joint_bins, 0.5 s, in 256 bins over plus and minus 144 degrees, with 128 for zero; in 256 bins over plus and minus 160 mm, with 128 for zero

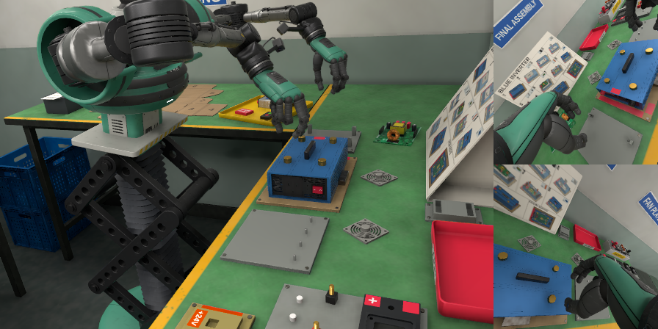R joints 111 29 -103 124 63 -96 118, 423 -44 161, 1 -1 -100, 92 -40 1, 37, tips 15 20 124, 24 72 126, 6 72 125, -10 40 66, -21 39 60. L joints 68 85 -58 123 84 -58 9, 458 270 175, 0 1 -100, -86 50 1, 37, tips 15 -20 124, 24 -72 125, 6 -72 125, -10 -40 66, -21 -39 60. Torso joints 243. Base. Camera 670 -931 492, -34 85 -41, 94 34 -8

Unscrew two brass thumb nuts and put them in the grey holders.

128 120 125 123 134 124 143 78 128 130 128 128 125 128 128 126 128 128 128 128 129 128 127 132 110 122 121 127 126 119 77 128 126 128 128 130 128 128 130 128 128 128 128 128 127 128 127 128 128 128
